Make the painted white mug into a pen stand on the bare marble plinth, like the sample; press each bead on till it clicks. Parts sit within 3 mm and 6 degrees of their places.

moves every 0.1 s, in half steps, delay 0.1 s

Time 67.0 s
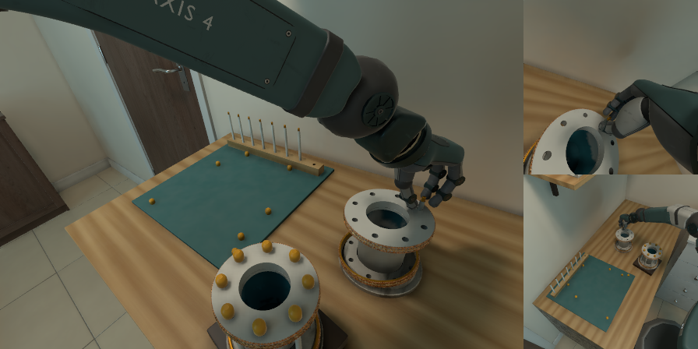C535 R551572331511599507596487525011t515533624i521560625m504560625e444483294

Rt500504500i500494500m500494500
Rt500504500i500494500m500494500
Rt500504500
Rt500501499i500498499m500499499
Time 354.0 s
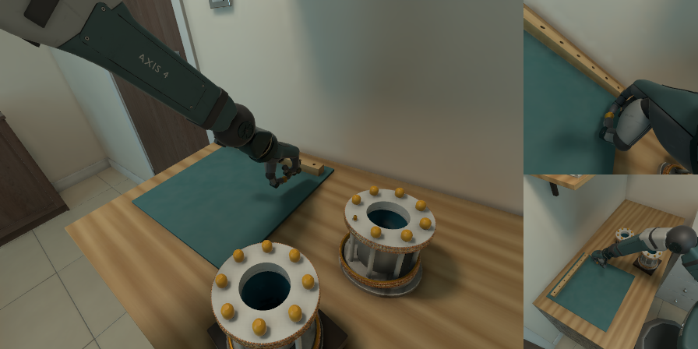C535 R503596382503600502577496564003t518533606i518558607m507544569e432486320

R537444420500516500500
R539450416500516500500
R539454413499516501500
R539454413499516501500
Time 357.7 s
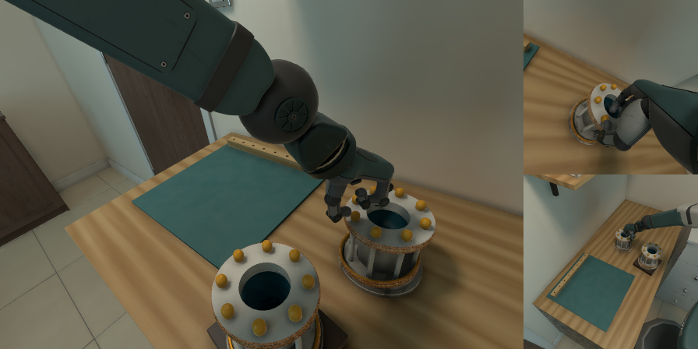C535 R527571327501600500595498532013t517526606i518565607m507543570e431468291

R497474497507504487500
R494488497512506481500m500500502
R494492497515508475500
R494494497518508472500
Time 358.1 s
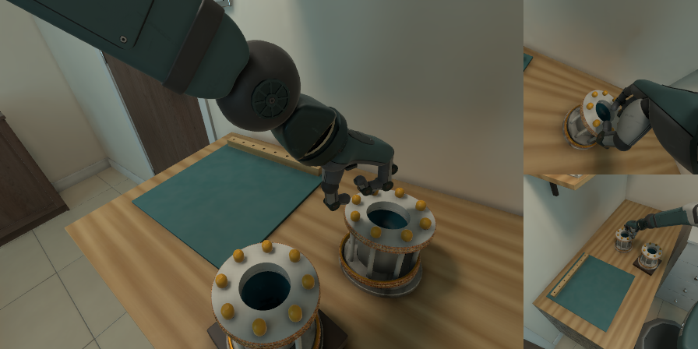C535 R526567327510599505595489529014t518526606i517568608m507543573e428465290

R494492497515506475500
R494496497512504481500
R496498498509502486500
R499498499506502489500
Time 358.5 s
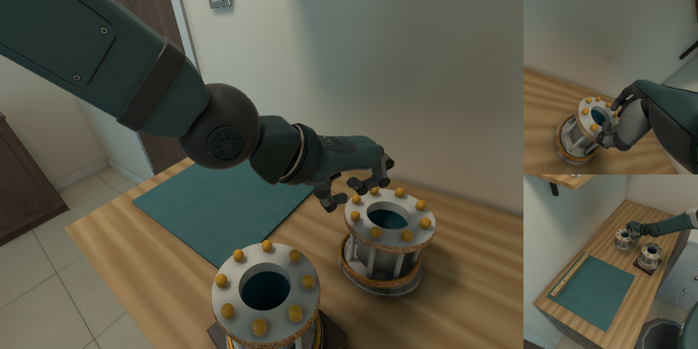C535 R526565327528595515592469523014t518526606i517568608m507543574e425463289

hold
hold
hold
Rt503502501i499503502m499500501
Rt524513503i499518509m499499515
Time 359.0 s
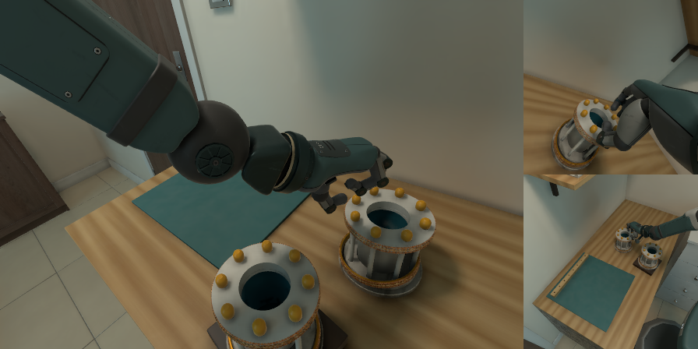C535 R526565327533593517591464521014t518526606i517568608m507543574e425463289

Rt542532496i500544508m497529545
Rt543548482i504562492m498581543
Rt522556470i510552481m499601512
Rt494549470i509529482m501574485
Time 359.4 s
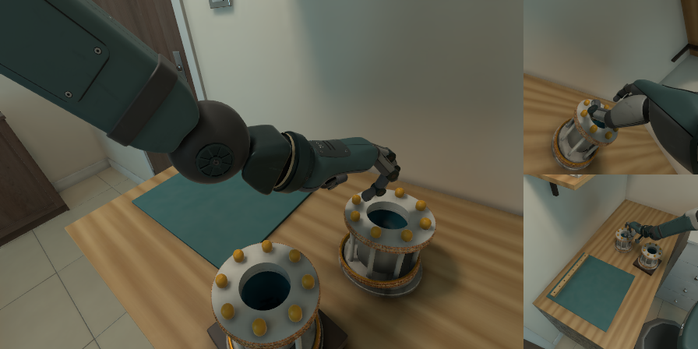C535 R526565327533593517591464521024t560555604i517614616m504575622e425463289

Rt488530480i506511491
Rt491512492i501499501m500506494
Rt498495504i494477519m499479512
Rt494478513i491445529m499432515
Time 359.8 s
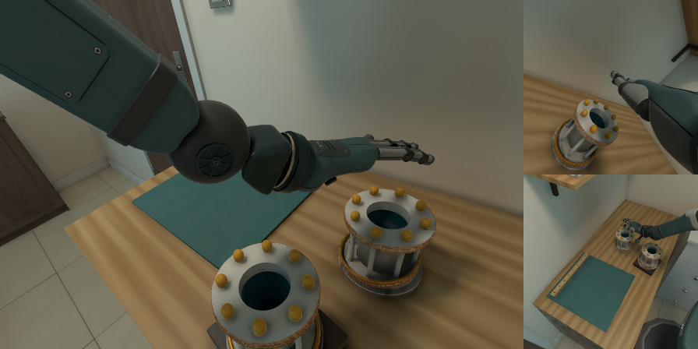C535 R526565327533593517591464521027t559603574i526642599m504647608e425463289

Rt484464513i492421521m501405481
Rt472456502i497435507m503426454
Rt473463494i501462497m502468456
Rt481476494i501488498
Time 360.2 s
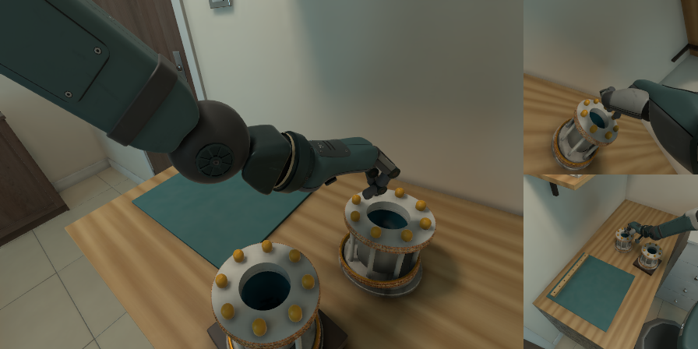C535 R526565327533593517591464521000t541569588i516565628m505549596e425463289

Rt492490498i500496499m500499493
Rt496496498i500496499m500500497
R499506501t498498498i501496499
R500520503
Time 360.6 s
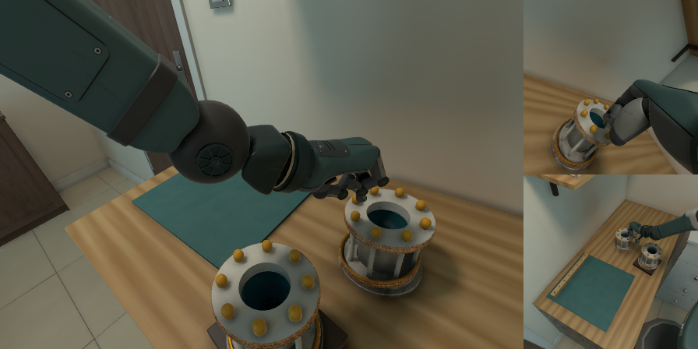C535 R526565327533593517591464521000t523546582i517551625m506544575e425463289

R500528503
R500526503500500500500
R499518501
R500514500
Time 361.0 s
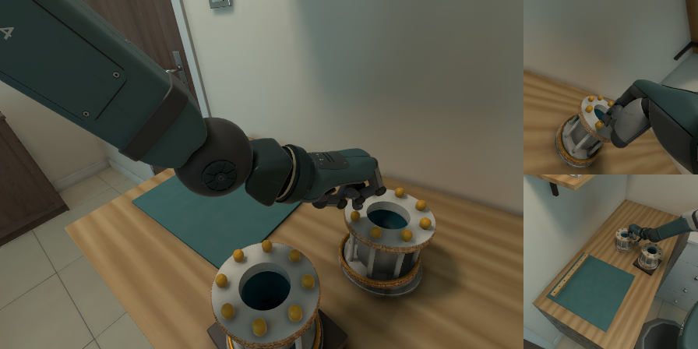C535 R526570327533593517591464521000t522544580i518548625m506544574e428465290

R500512500
R500508500
R499510499499500501500i500499500
R500514500498500504500
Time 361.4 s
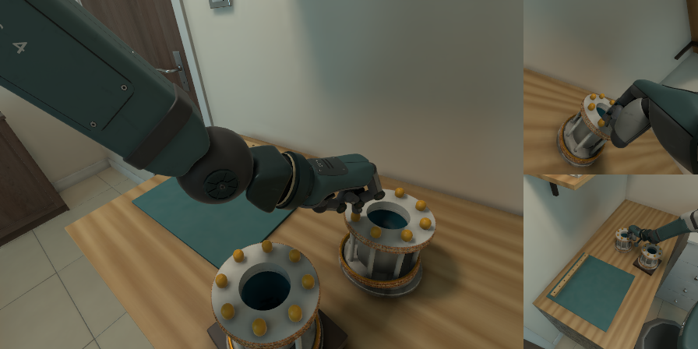C535 R526571327533593518590463521000t522544580i518549625m506544574e429466291

R500516500i499499499
R500520500498500507500i499498499
R500524500497500508500
R500526500496500510500i500498499
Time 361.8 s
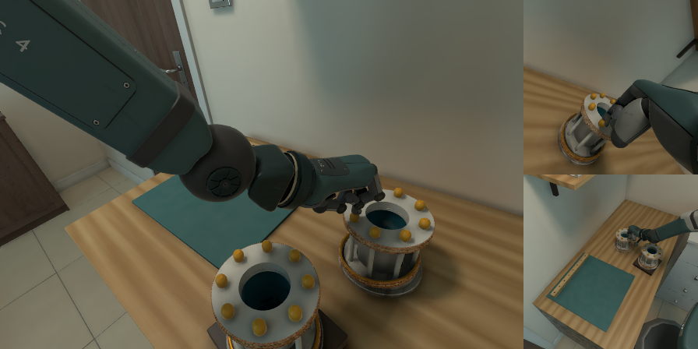C535 R526572328531593517591466521000t522544580i517548624m506544574e429466291

R499528499497500508500i500498499
hold
Ri499500501
hold
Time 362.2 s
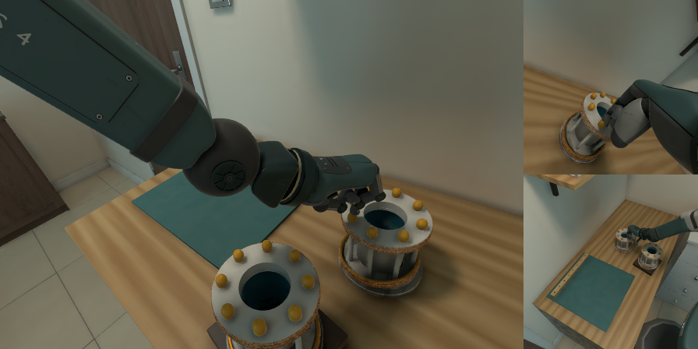C535 R526572328529594516592468522000t522544580i518546623m506544574e429467291

hold
Ri500499500
hold
R499524499499500501500i499500500
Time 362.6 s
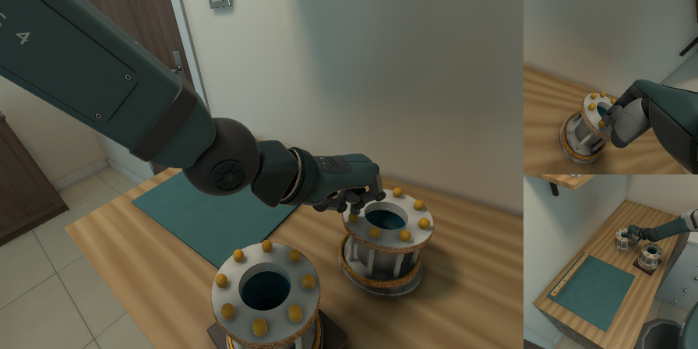C535 R526571328529594516592468522000t522544580i518546624m506544574e429466291

R499512499500500494500i499502500
R499508499502500490500i499502500
R497508497i499502500
R499506496
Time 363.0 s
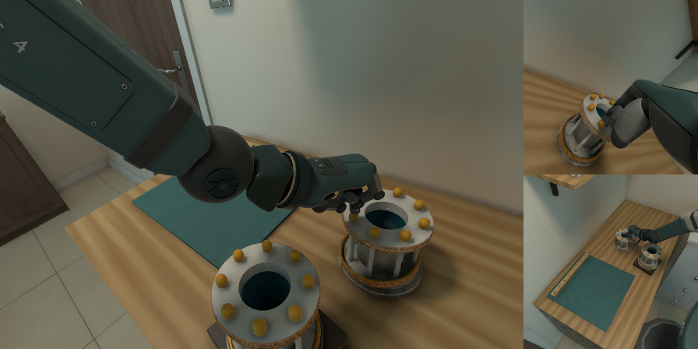C535 R526571327534592518590463521000t521544580i518546624m506544574e429466291

R500500497
R503492494i499503501
R507482487500502500500
R513482476500504500500i499503501
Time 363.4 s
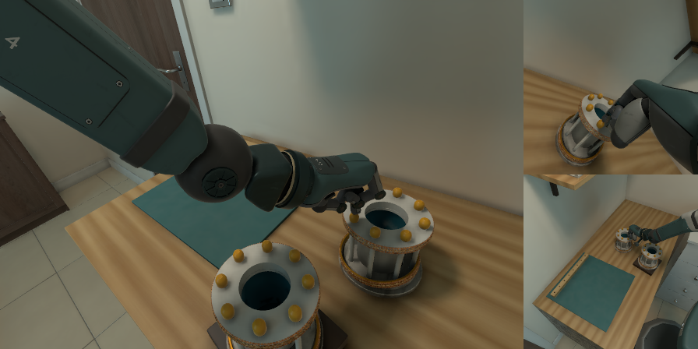C535 R526570326534593517591463521000t521544580i517546624m506544574e428466290

R521492467500506500500i500501500
R521500467500508500500
R516504474
R510504485500504500500
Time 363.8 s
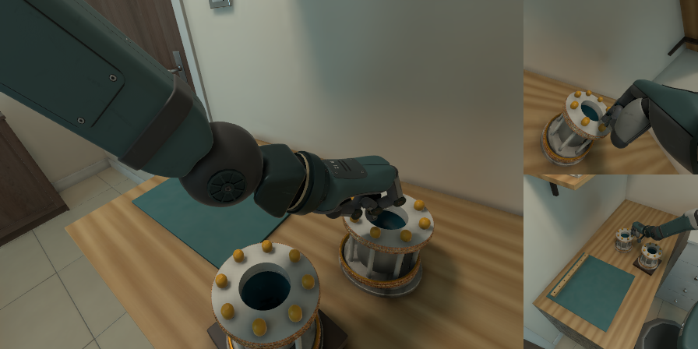C535 R530568320534593516592463517000t521544580i518546624m506544574e429465288

R504504493i500502501
hold
hold
hold
R500506497
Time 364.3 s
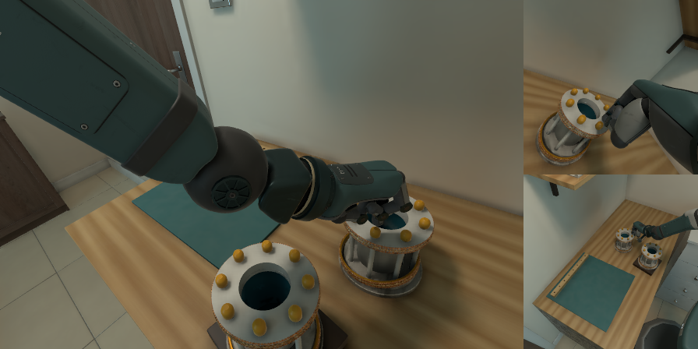C535 R530569319534593515592463516000t521544580i518547624m506544574e429466287

R500512497
R500514497
R500510500
R500508500
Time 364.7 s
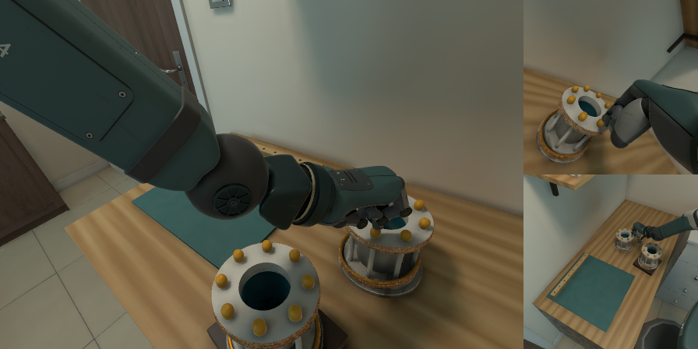C535 R531571318534593515592463516000t521544580i518547624m506544574e431467287

R500508500i499501500
R500512500498500504500
R500516500
R500518500498500507500
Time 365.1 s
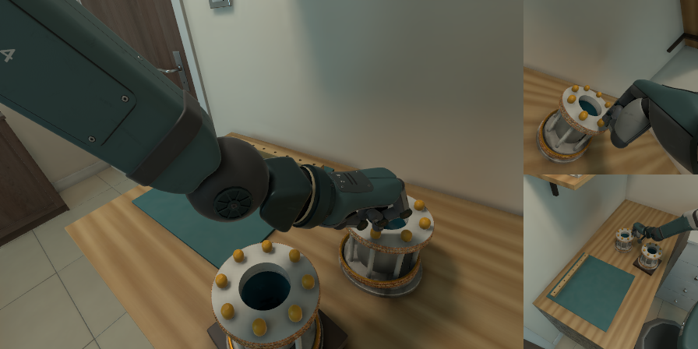C535 R531571318534593515592464516000t521544580i517547624m506544574e431467287

R500520500497500508500
R500524500497500508500i499503501
R500526500497500508500
Ri499503501
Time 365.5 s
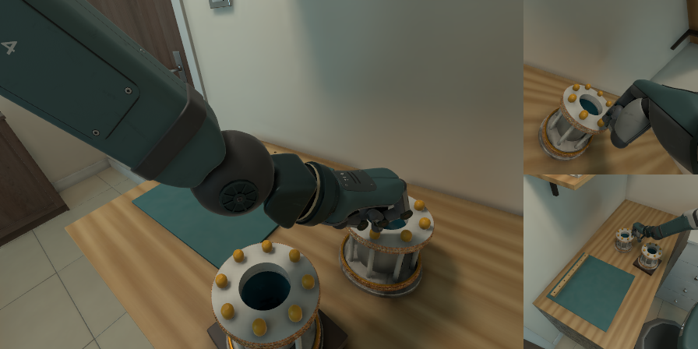C535 R531572318531594514593467516000t521544580i517547624m506544574e431467288

hold
R497528500
Ri500499500
hold
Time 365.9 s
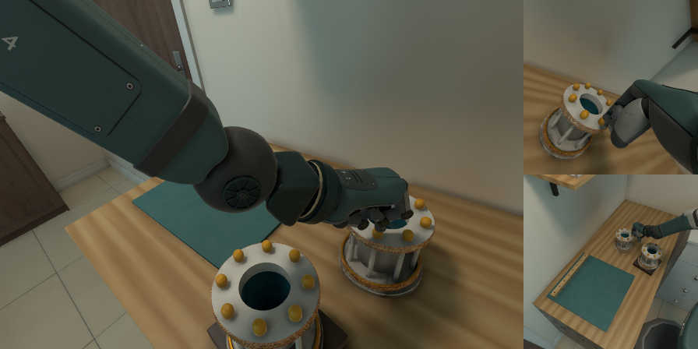C535 R531572318530594514593468516000t521544580i517550625m506544574e431467288

Ri500498499
R500524500500500503500
R499510499500500497500i500498499
R500494497500500492500i500498499
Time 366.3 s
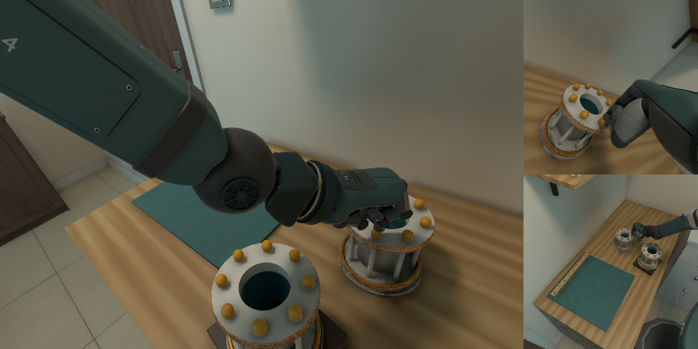C535 R531572318531594514593467516000t521544580i517549625m506544574e431467288

R509484497502500493500i500498500
R520478495502502496500
R533486491500504500500i500498499
R540496490i500500501
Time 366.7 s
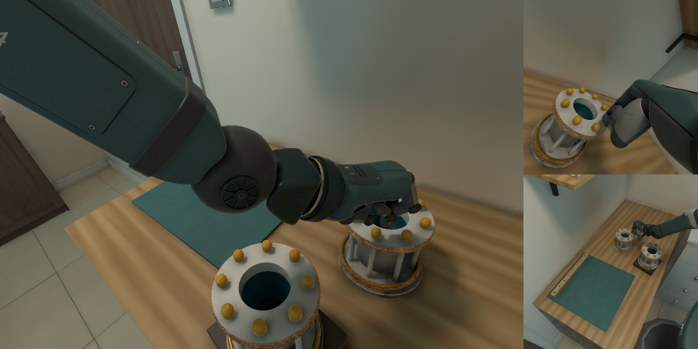C535 R533568317535593515592463515000t521544580i517548624m506544574e430466287

R534504492500502500500
R521506493
hold
R503502497500500500500
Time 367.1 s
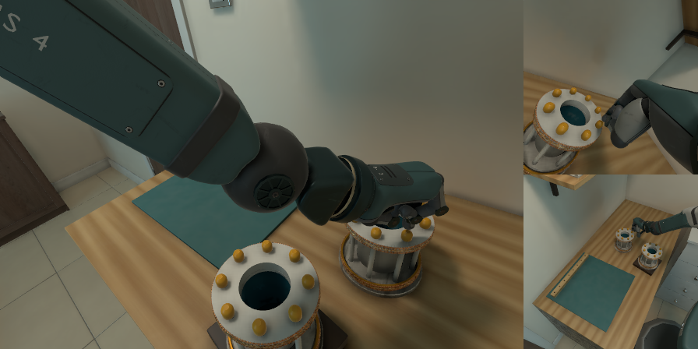C535 R540569316534593514592464514000t521544580i517547624m506544574e434469287

hold
hold
R500506500
R501512501
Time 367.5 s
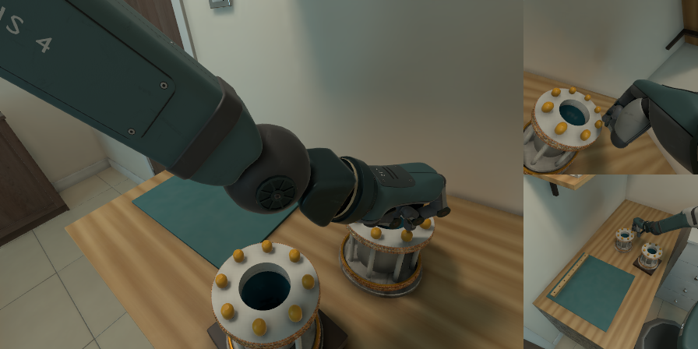C535 R540569316534593514592464513000t521544580i517547624m506544574e434470287

R503512500
R501510499
R499508499
R499510501
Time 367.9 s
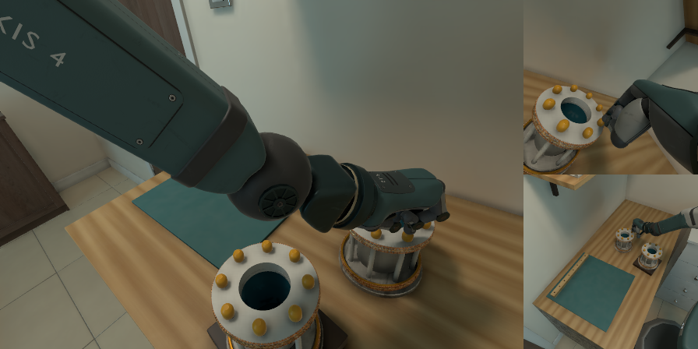C535 R540571316535593514592464513000t521544580i517547624m506544574e435471287

R500512500
R500516500498500504500
R500518500498500507500i499502501
R500522500500500508500
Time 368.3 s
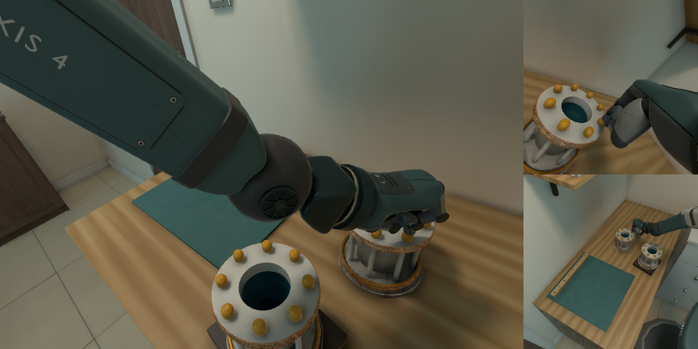C535 R540571316534593514592464514000t521544580i517547624m506544574e436471287

R500524500498500510500
R500528500498500510500
Ri500499500
hold
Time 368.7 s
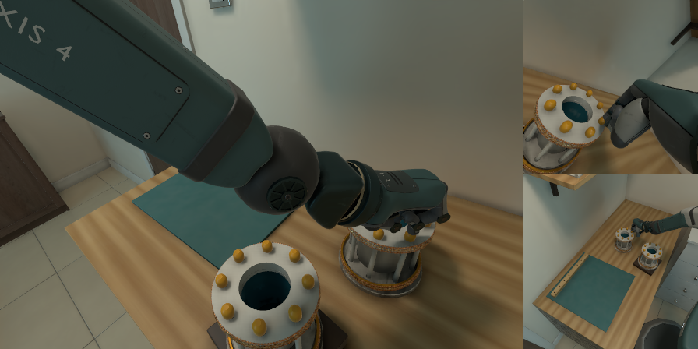C535 R540572316531594514594468513000t521544580i517552626m506544574e436471287

Ri500498499
Ri501496499
hold
hold
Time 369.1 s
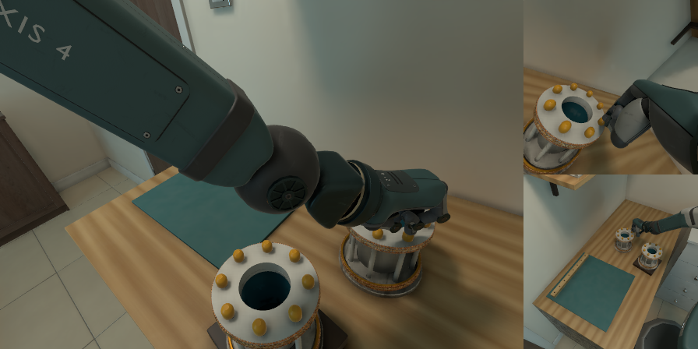C535 R540571316530594514594468513000t521544580i517548625m506544574e436471287

R497512500500500497500i500498499
R499496499500500492500
R507486504502498493500
R517478509i500498499
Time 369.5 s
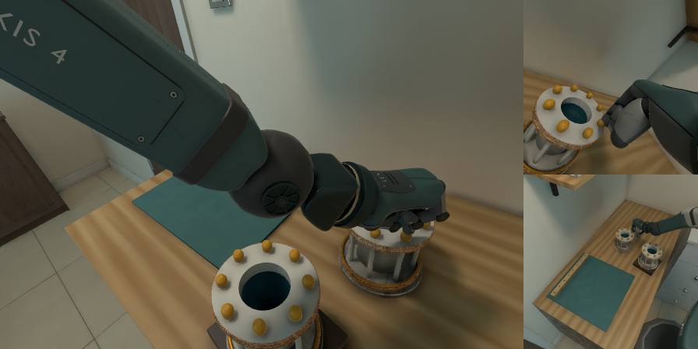C535 R540571316534593514592464513000t521544580i518546624m506544574e435471287

R528484515i500499500
R536496521500498500500
R532506519i500502501
R521506513i500502501
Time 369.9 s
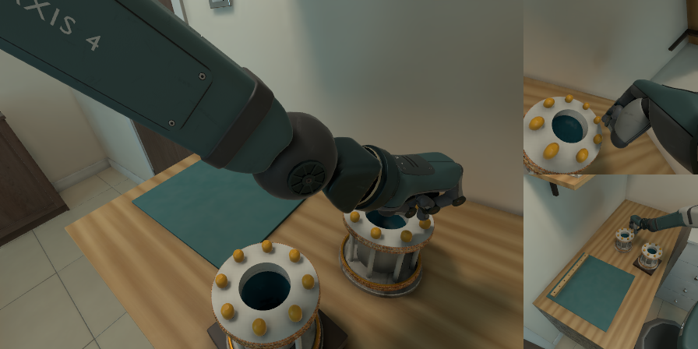C535 R547568319534593515592464514000t521544580i518546624m506544574e437473288

hold
hold
hold
R500506503
R499512501499498499500
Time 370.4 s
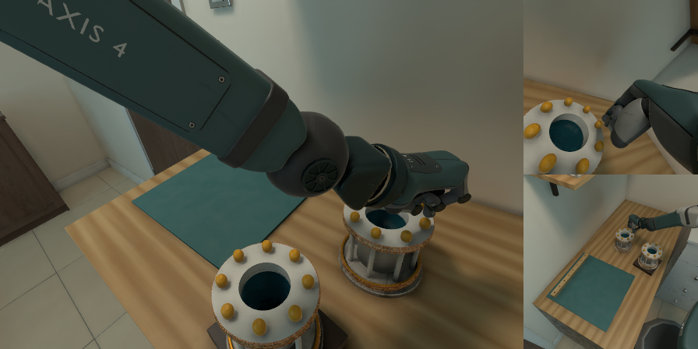C535 R548569320534593515592464514000t521544580i518547624m506544574e439475289

R500514500
R500512500500500500500
R500510500
R500510500i499501500
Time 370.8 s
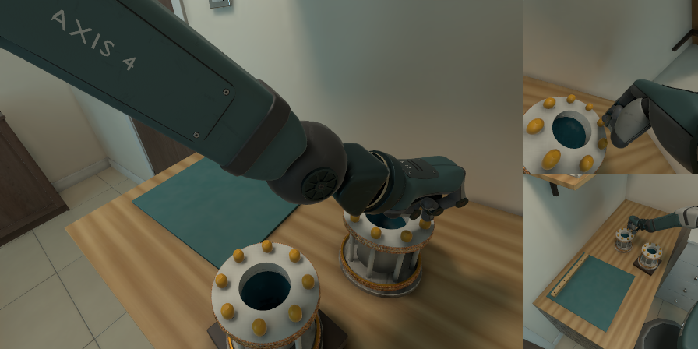C535 R548571321535593515592463515000t521544580i518547624m506544574e439476289

R500514500500500503500
R500518500500500506500
R500522500498500507500i499503501
R500526500497500508500
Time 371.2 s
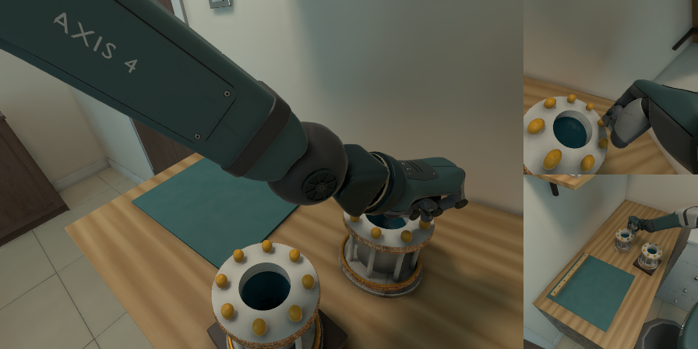C535 R548571321534593515592464514000t521544580i517546624m506544574e440476289

R500528500497500511500i499503501
R500534500497500511500
Ri500499500
hold
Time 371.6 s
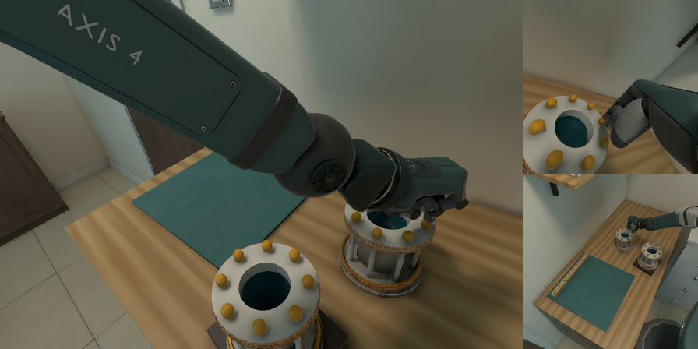C535 R548572321530594514594468515000t521544580i517550625m506544574e440477289

Ri500497499
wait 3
Ri500496499
R499528499500500503500
R497510497500500494500i501495498
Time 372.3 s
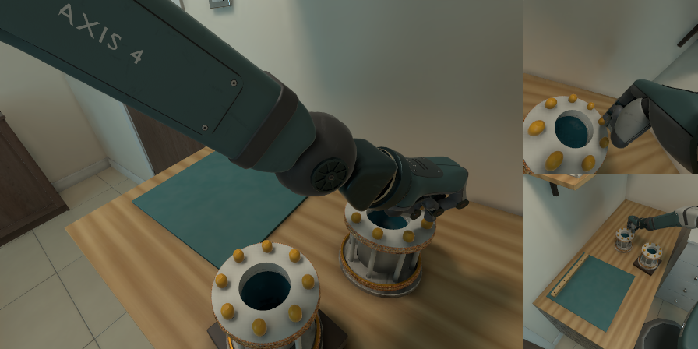C535 R548572321530594514594468515000t521544580i517550625m506544574e440477289

R499494501500498492500
R503482511500498494500
R505478523500496497500i500499500
R509488536500496500500i500501500
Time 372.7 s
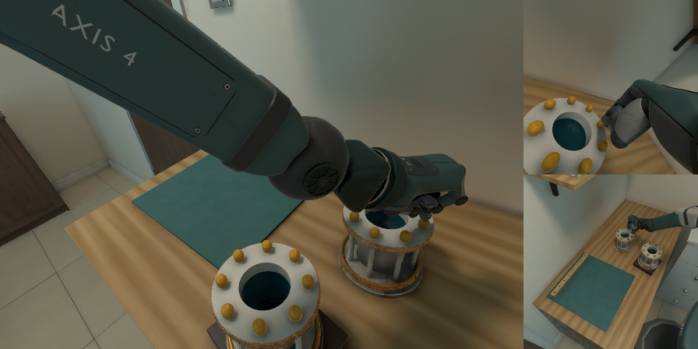C535 R549570322534593515592464515000t521544580i518544623m506544574e439475289

R510500540500494500500
R509506533i499504501
R504504521i500501501
hold
